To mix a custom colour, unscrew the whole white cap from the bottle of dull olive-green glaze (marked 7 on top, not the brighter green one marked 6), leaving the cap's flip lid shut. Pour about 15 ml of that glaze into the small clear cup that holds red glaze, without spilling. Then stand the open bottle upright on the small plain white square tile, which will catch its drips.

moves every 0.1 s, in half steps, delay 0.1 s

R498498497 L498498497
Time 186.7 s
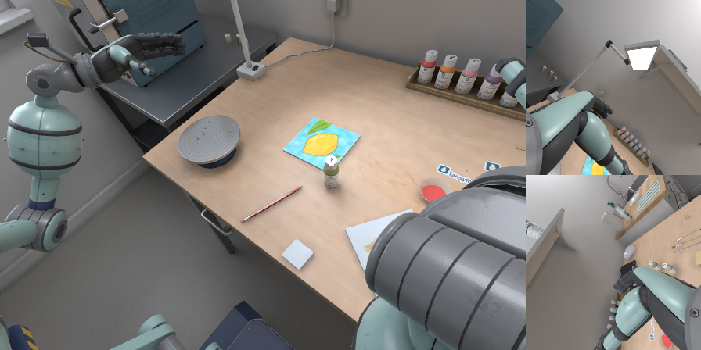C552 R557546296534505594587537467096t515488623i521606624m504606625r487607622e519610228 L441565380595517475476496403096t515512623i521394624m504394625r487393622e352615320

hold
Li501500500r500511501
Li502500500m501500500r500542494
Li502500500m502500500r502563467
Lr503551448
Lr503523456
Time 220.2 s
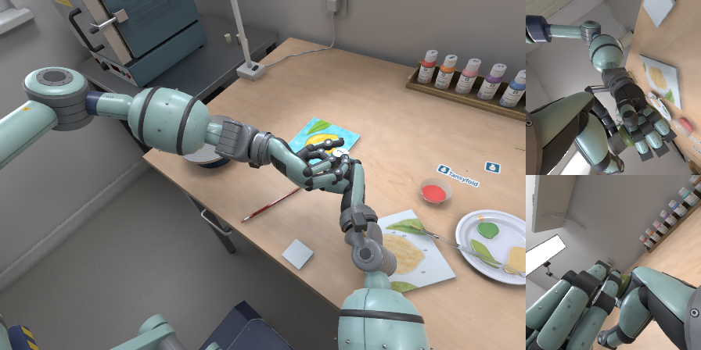C552 R507615345427501568568500573012t515508624i520535574m506534573r491531567e509623213 L519604333598507519481500598023t507493624i520454619m504456616r490462558e393563354

Lt500500499i497515492m500508500
Lt500495499i497514494m500502501
Lt501491498i497512494m500496499
Lt501490498i498511494m500490500
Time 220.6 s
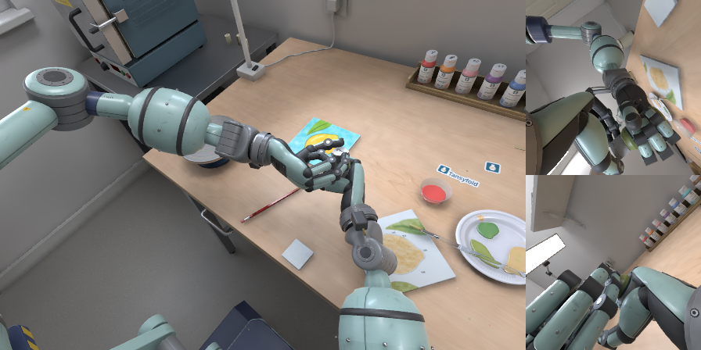C552 R507615345426501568568501574012t515508624i520536574m506534573r491530567e509623213 L519603333598507519481500598020t506493623i521457620m505459619r490462558e393563354

Lt501494499i498509494m500491501
Lt501502501i499504498m500500502
Lt501507502i501502499m500507501
Lt501507501m500507499
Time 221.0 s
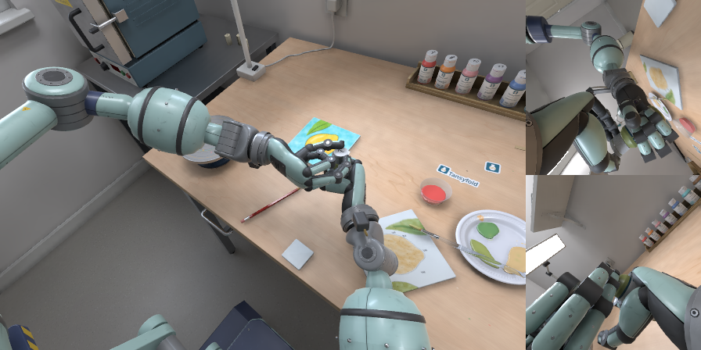C552 R507615345426501568568501574012t515508624i520536574m506534573r491531567e509623213 L519604333598507519481500598019t504485621i520453622m505450621r490462558e392563355

Lt501505500i500504497m500504498
Lt500503500i500504498m500503498
Lt500504500i500502498m500501498
Lt503506501i501493500m500493500r500499502
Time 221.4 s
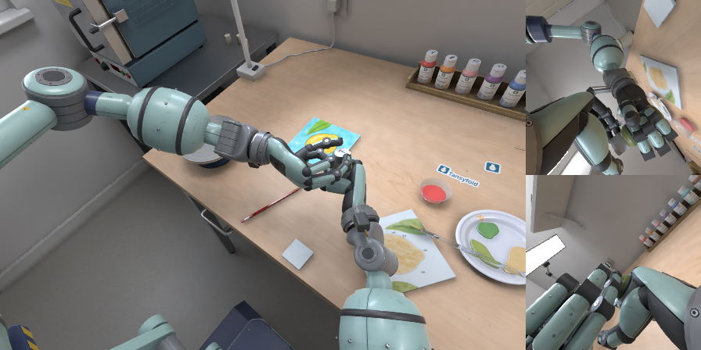C552 R508615345426501568568501574012t515508624i520536574m506534573r491531567e509623213 L519603333598507519481500598027t506493622i523450623m505453622r490462558e392563355

Lt506507501i501481500m500481501r500499504
Lt507505501i502473500m501473501r500499505
Lt506502501i499471500m501471500r500499504
Lt504499501i499486502m501484502r500498504
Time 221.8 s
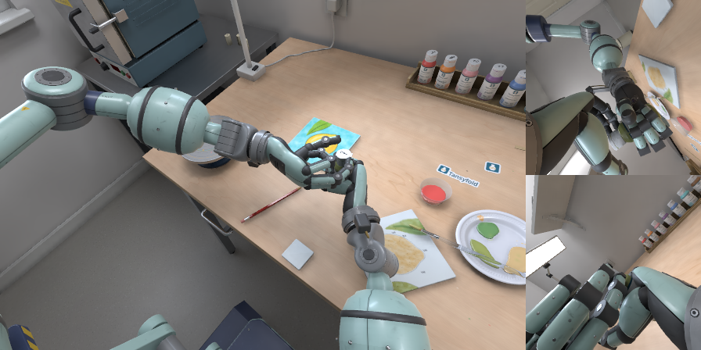C552 R508614344427500568568500573012t515508624i520535573m506534572r491531567e509624212 L519604334598507520480500598058t512501624i525427623m506429623r490461563e392563355

Lt502497501i499498502m500495502
Lt501497500
Lt500497500
Lt500497500m500501500
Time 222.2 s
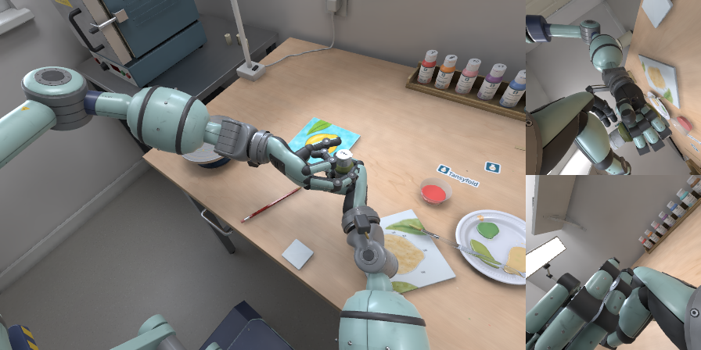C552 R508614344427500569569500573012t515508624i520535573m506534572r491531567e509624212 L519604334598507520480500598062t515496624i524420625m506419625r490460566e392563355

Lt500497500
Lt500497500
Lt500497500
Lt500497500
Lt500497500
Lt500497500
Lt500497500
Lt500497500
Lt500497500
Lt500497500
hold
Lt500498500
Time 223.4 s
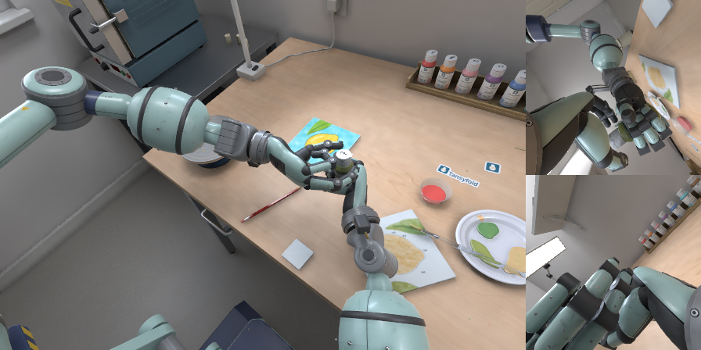C552 R508614344427500569569500573012t515508624i520535573m506534572r491531567e509624212 L519604334598507520480500598053t515488624i524420625m506420625r490460566e392563355

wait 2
L496496498499504508500t500497500i500504500m500503500
L496496501496508515500t500495500i500505500m500505500
L496494501496508518500i500505500m500505500
L496496501498508517500t500496500i500505500m500505500
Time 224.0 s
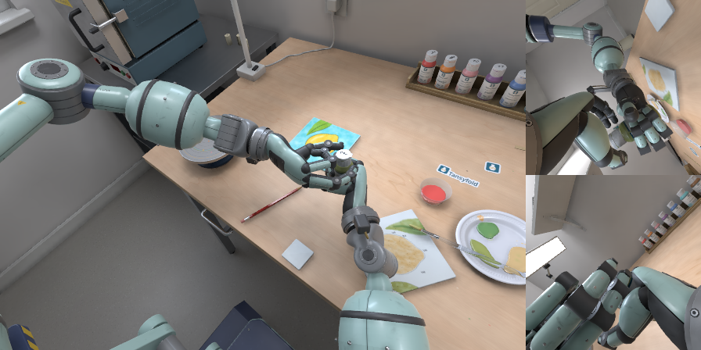C552 R508614344427500569569500573012t515508624i520535573m506534572r491531567e509624212 L519604335598514516484500599045t515484625i524424625m506423625r490460566e395555355

L496496501498508514500t500496500i500505500m500505500
L494498499498506511500t500496500i500505500m500505500
L496498498499502508500t500496500i500505500m500505500
L498498497t500496500i500505500m500505500
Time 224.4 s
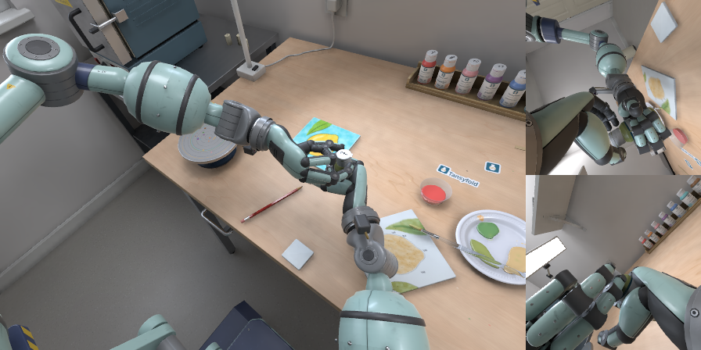C552 R508614344427500569569500573012t515508624i520535573m506534572r491531567e509624212 L518604335597523512488500599036t515480625i524429625m506429625r490460566e397549355

Lt500495500i500505500m500505500
Lt500495500i500506500m500505500
Lt500498500i500506500m500505500
Lt500501500i500501500m500505500
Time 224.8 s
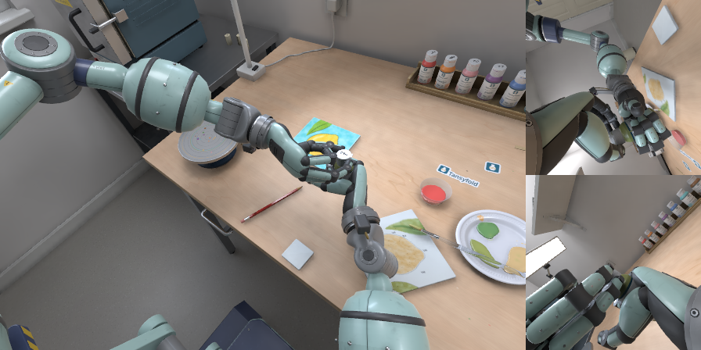C552 R508614344427500569569500573012t515508624i520535573m506534572r491531567e508624212 L518603335596524511488500599025t515475625i524435626m506436625r490460566e398547354

Lm500505500
Lm500505500
Lt502473492i498514496m500510495r500500499
Lt506451477i496525490m499520488r500500497
Lt509440459i494533483m498528480
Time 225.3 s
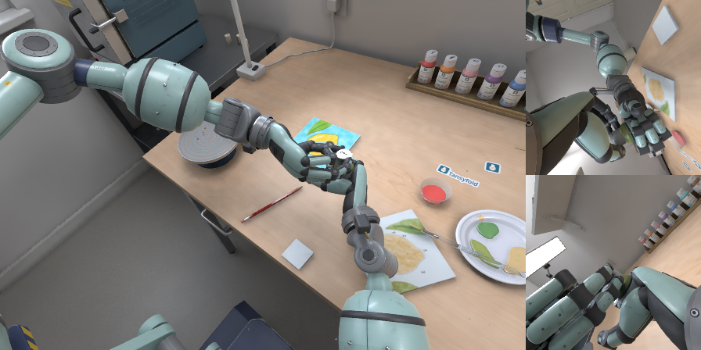C552 R508614344427500568568500573012t515508624i520535573m506534572r491531567e509624213 L518604335596524511488500599021t516474624i524438625m506440625r490460565e398547354

Lt509442460r500500497
Lt509442460i494534482m499529481r500500497
hold
Lr500500497
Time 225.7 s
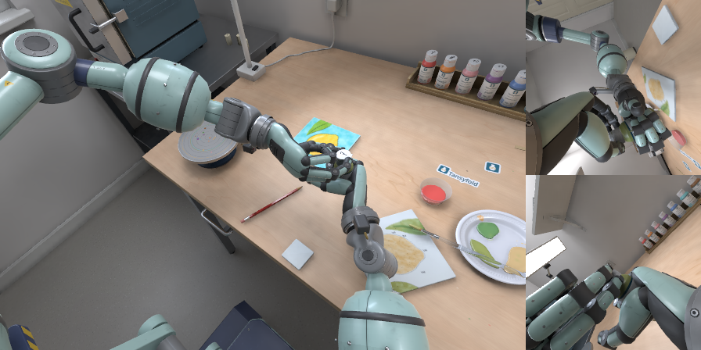C552 R508614344427500569569500573012t515508624i520535573m506534572r491531567e508624212 L518603335596524511488500599018t517473624i524438625m506440625r490460561e398547354

hold
Lr500499497
hold
hold
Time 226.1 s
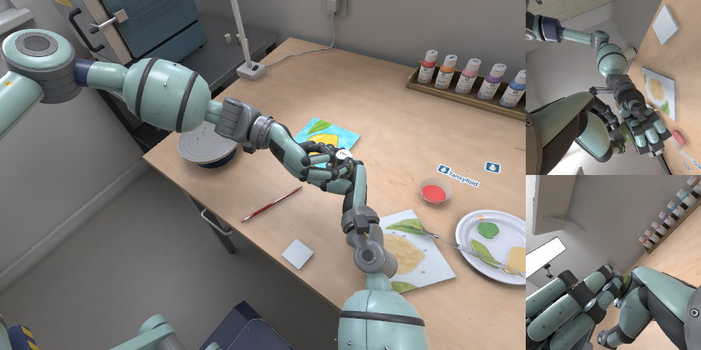C552 R508614344427500569569500573012t515508624i520535573m506534572r491531567e508624212 L518603335596524511488500599018t517473624i524438625m506440625r490459558e398547354

L502498496500490500500r500499498
L506498495502480499500
L508498497502474499500
L509498498500472500500
